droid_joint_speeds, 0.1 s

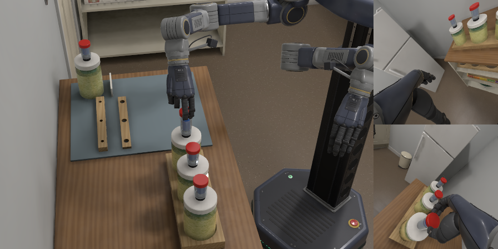R joints 23 93 -63 51 93 -80 -28, 641 -102 1127, 0 0 -100, 55 84 0, 33, tips 15 22 124, 24 69 126, 6 71 125, -10 43 56, -22 41 51. L joints -59 81 56 137 -78 -98 -50, 355 238 1083, 0 0 -100, -94 -34 0, 96, tips 15 12 123, 21 -106 124, 4 -106 125, -13 -107 122, -28 -104 102. Torso joints 587. Base. Camera 1417 803 2158, -48 -56 -67, -76 65 0

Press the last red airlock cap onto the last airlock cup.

[-0.02, -0.02, -0.01, -0.01, -0.01, 0.02, 0.00, 0.80, 0.000, 0.000, 0.000, 0.000, 0.000, 0.000, 0.000, 0.000, 0.000, 0.000, 0.000, 0.000, 0.000, 0.000, 0.000, 0.01, 0.00, 0.01, 0.00, 0.01, 0.00, -0.01, 0.00, 0.000, 0.000, 0.000, 0.000, 0.000, 0.000, 0.000, 0.000, 0.000, 0.000, 0.000, 0.000, 0.000, 0.000, 0.000, 0.000, 0.000, 0.000, 0.00]
